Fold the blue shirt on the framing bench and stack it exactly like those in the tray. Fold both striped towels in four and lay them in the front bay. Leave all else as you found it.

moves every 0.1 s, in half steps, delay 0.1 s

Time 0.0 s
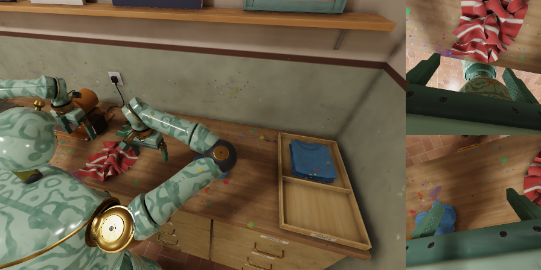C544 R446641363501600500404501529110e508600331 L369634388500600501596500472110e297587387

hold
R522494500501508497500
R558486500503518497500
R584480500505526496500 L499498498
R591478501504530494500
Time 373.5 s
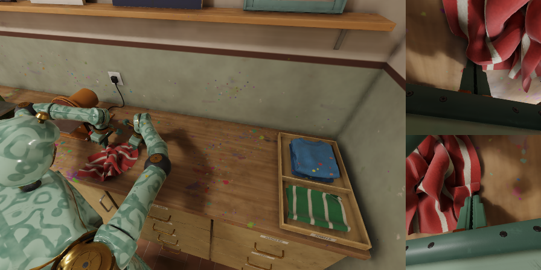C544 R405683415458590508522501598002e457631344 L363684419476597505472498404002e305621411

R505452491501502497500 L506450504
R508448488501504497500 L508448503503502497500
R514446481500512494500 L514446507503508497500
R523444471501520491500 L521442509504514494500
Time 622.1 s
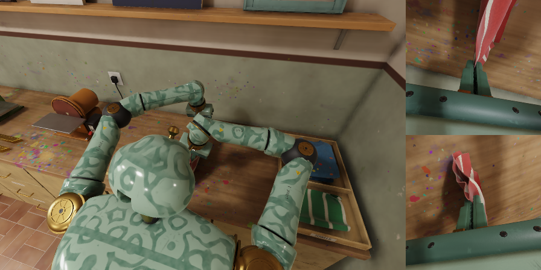C544 R485648368479595525408472527003e563602333 L496648419517596522405511528003e422598375

R536532487502500506500 L536532487
R536534487500500506500 L536534487501500502500e537512496
R536536487 L537536489501500502500e538512493
R537538489502500504500 L537538489
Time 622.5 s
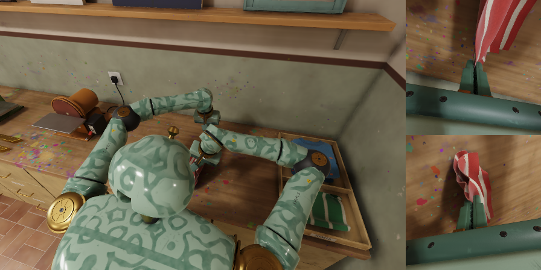C544 R491654366475593526409468527003e573609329 L503654417516596522404509528003e429601374

R536538487502500504500 L536538487501500502500
R538540487502500506500 L538540487502500504500
R539540488500500506500 L538538487
R537538489 L538538487
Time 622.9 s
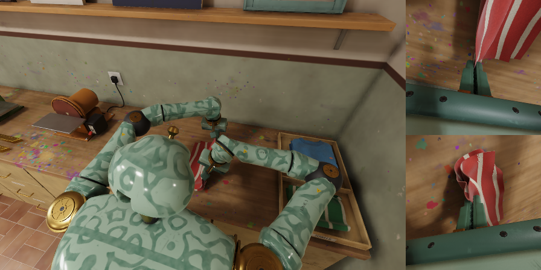C544 R500664363472592527410465526003e581615323 L512664415513597523404507528003e438605373

R536538487502500504500 L536538487501500502500
R532536489502500504500 L534536488502500504500
R530532490502500504500 L530532490
R529530490502500504500 L529530490503500503500
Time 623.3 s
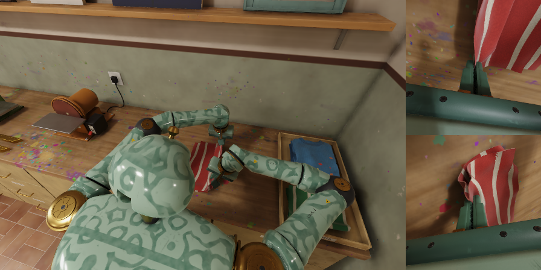C544 R507672361469591528411462526003e588622316 L519671412511597523404505528003e446611370

R529532490 L527530491502500504500
R529532490502500504500 L529530490502500506500
R527528491 L527528491
R517516493 L517518493
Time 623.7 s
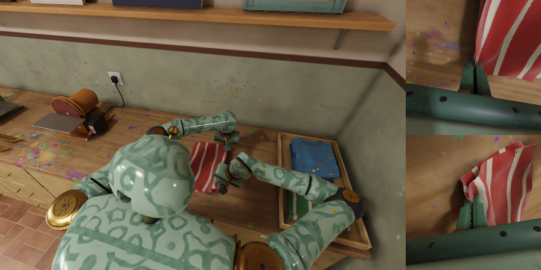C544 R513678360467590528412460526003e593626309 L524677411509597524404502528003e455617366

hold
R497500499
L498498501501500502500
hold
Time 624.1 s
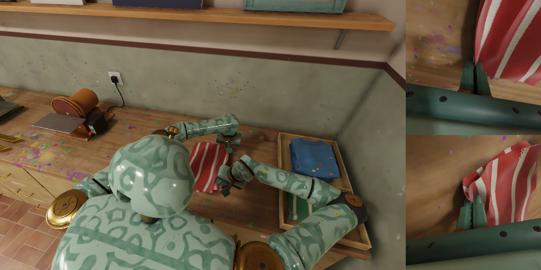C544 R515680359467590528412460525003e594628306 L526680410508597524404501528003e458620364

hold
hold
hold
R486482503499500498500 L486482503499502498500
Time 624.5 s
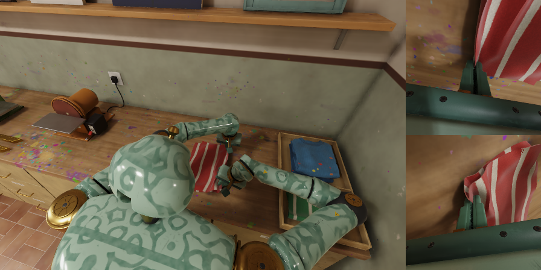C544 R515680359467590528412460526003e594628306 L526680410507597525404500528003e459620363

R471464508498500494500 L471464508498502496500
R461454510498500490500 L459452510498500494500e444452532
R461454510498500490500 L461454510498500494500
R463454511498500490500 L463454509498500496500
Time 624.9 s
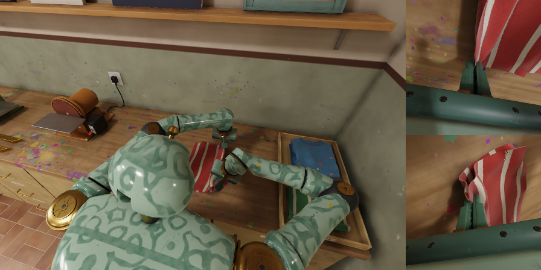C544 R510674360470592527411463526003e590624313 L522674412510597524404503528003e451614368

R463454511498500490500 L463454509498500496500
R457450511497500493500 L458448513498500496500
R453444511498500494500 L453444513498500496500
R451442512498500494500 L451442513498500496500
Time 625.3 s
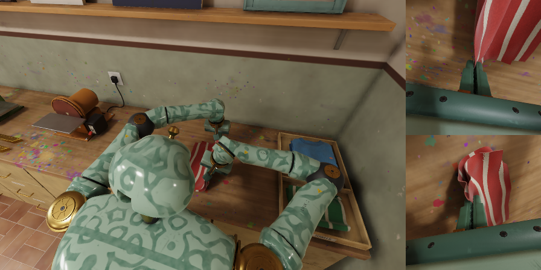C544 R502664363477594526409470527003e582615322 L514664414513596523404506528003e441607372

R450442514499500492500 L450442514498500496500e447464507
R450442514499500492500 L450442514498500496500
R451442512500500494500 L449442512
R451444513500500494500 L451442512498500496500
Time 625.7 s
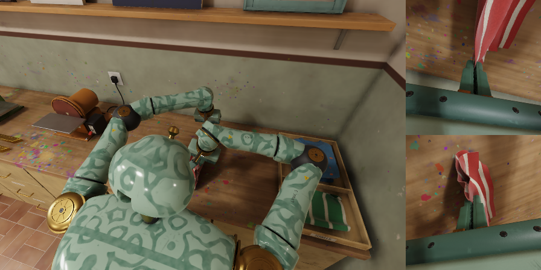C544 R490651366482595524407476527003e570605330 L502651418516596523404509528003e430600373

R450444514498500494500 L450442514498500496500
R445444514498500494500 L446444516498500496500
R441446515500500494500 L440446518498500496500
R438448517 L438448517498500496500e451480496
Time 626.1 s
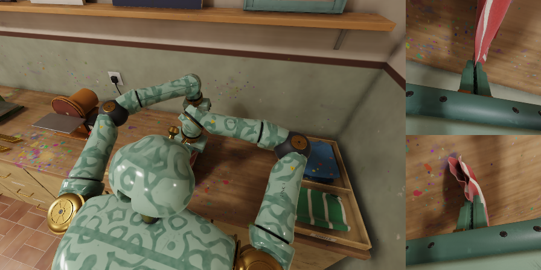C544 R481641369485596523406479528003e557596334 L493641420518596522405511528003e420595374

R438448517500500496500 L438448517498500494500e452478494
R440448518500500496500 L440448516
R439450519500500496500 L438450517498500496500
R434466518 L436464518498500496500
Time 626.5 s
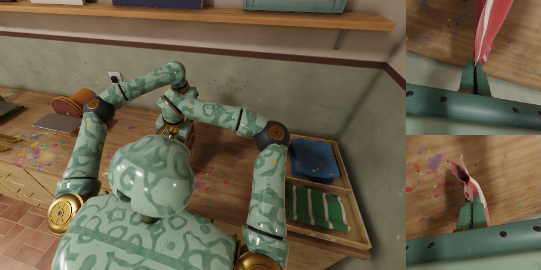C544 R467629373489597522405483528003e541588336 L479629424521596521405515528003e410591373

R432482519 L433480521500500494500
R432490519 L431490522500500494500
R438492517 L438492517
R471498508 L472498505
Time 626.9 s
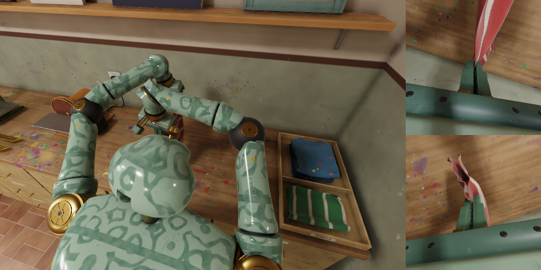C544 R455625377490597522405484528003e525585336 L466625428524595520406518528003e399592372

R509508496e511510506 L509508496e504496500
R532512489e536512509 L533514491500500504500
R537514489 L535514490
R530512490 L530512488502500504500
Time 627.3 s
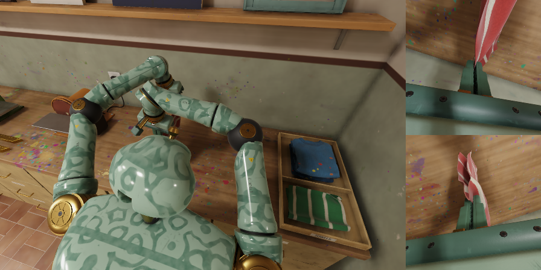C544 R453626377490597522405484528003e524587337 L465626428524595520406518528003e399592372

R528512489 L530512488
R533512486 L534512488501500502500
R539514488 L539512488501500502500
R540512488 L538512487502500504500
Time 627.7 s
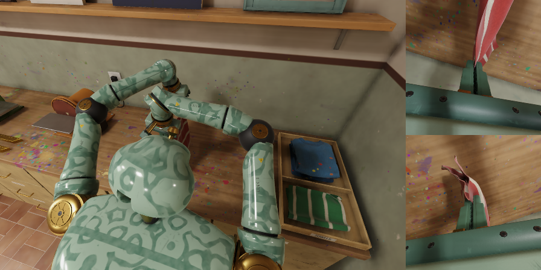C544 R461629375490597522405483528003e532588337 L473630426522596520405516528003e403592373

R538512487497500499500 L540512486
R538510487 L538510487501500502500
R538512487 L538510487501500502500
R534514488 L534512488501500502500
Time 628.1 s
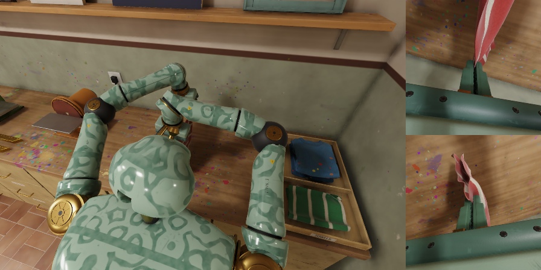C544 R469632372490597522405484528003e540589336 L481632424520596521405513528003e410592373

R530516490500500500500 L529514490501500502500e525498498
R527516491 L527516491
R527516491501500502500 L527516491
R526516489 L526516489501500502500
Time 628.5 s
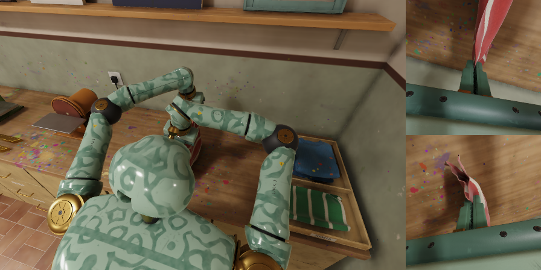C544 R475636371489597522405483528003e548591335 L487635422518596521405512528003e415592373

R525514492 L524514490
R515508494 L517508493
R505502496
hold
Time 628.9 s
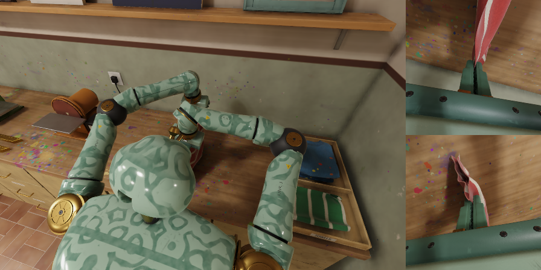C544 R479638369489597522406483528003e553593334 L491638421517596521405511528003e419594373

hold
hold
hold
hold
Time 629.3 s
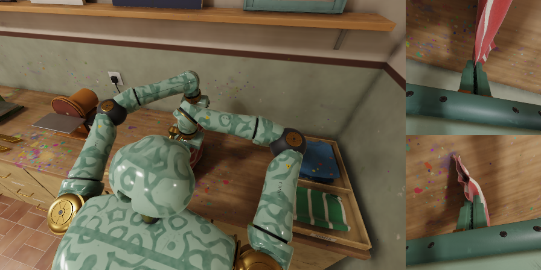C544 R479638369489597522406483528003e553593334 L491638421517596521405511528003e419594373

hold
hold
hold
hold
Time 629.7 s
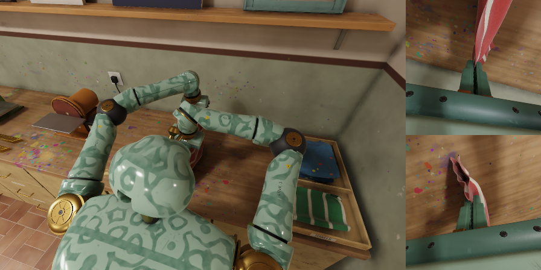C544 R479638369489597522406483528003e553593334 L491638421517596521405511528003e419594373

hold
hold
hold
hold
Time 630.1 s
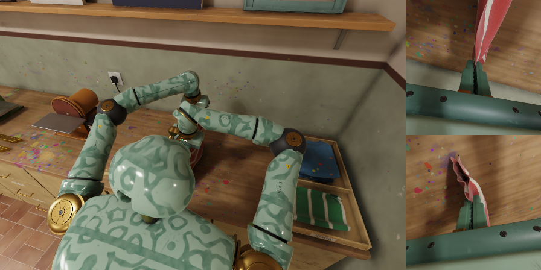C544 R479638369489597522406483528003e553593334 L491638421517596521405511528003e419594373

hold
hold
hold
hold
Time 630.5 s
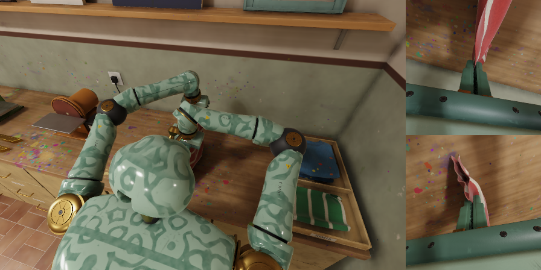C544 R479638369489597522406483528003e553593334 L491638421517596521405511528003e419594373

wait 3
R513504495501500502500 L513506495
R529512490 L527512491
R537516489501500502500 L536514487
R537514489501500502500 L536514487
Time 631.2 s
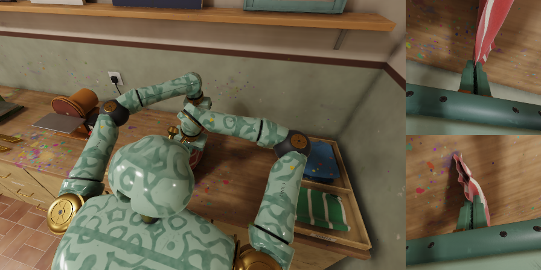C544 R482639369488597522406482528003e556594334 L494639420517596521405511528003e421594373

R530516490 L530516490
R528518489501500502500 L529520490
R526520489 L527520491
R524518490499500503500 L524518490
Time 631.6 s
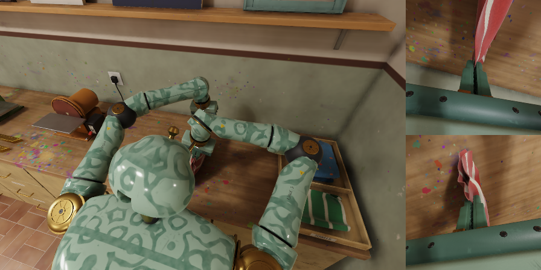C544 R489644366486596523406480528003e564597331 L501644418517596521405511528003e427597373

R515512494 L515510494
hold
hold
L499498498
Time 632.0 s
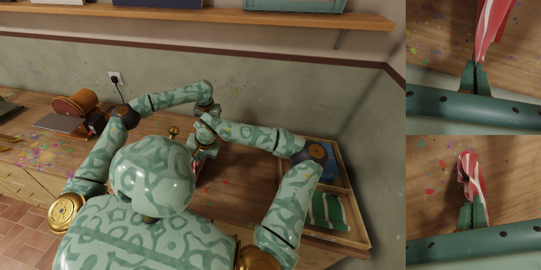C544 R492646366485596523406479528003e568600329 L504646417517596521405511528003e430598373

hold
hold
hold
hold
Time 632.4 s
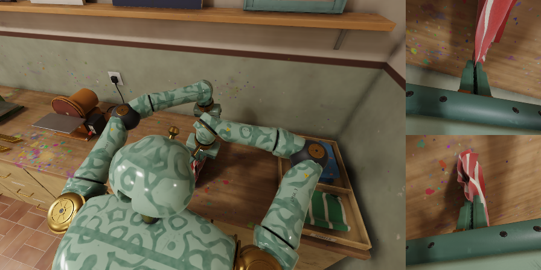C544 R492646366485596523406479528003e568600330 L504646417517596522405511528003e430598373

hold
hold
hold
hold
